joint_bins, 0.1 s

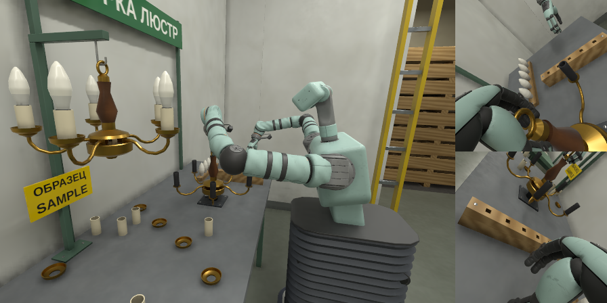R joints 75 110 -72 97 161 -70 -50, 462 -439 121, 0 0 -100, 50 87 0, 46, tips 13 10 105, 20 68 105, 5 68 106. L joints 101 43 -51 82 123 -91 20, 571 4 241, 0 1 -100, -35 94 1, 32, tips 13 -17 104, 20 -61 105, 5 -61 105. Torso joints 155. Base. Camera 246 972 498, 25 -94 -24, -96 -26 2

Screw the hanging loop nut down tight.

128 128 128 128 128 128 128 146 128 128 128 128 128 128 128 128 128 137 132 115 139 112 129 175 101 128 128 128 128 128 128 128 128 128 128 128 128 128
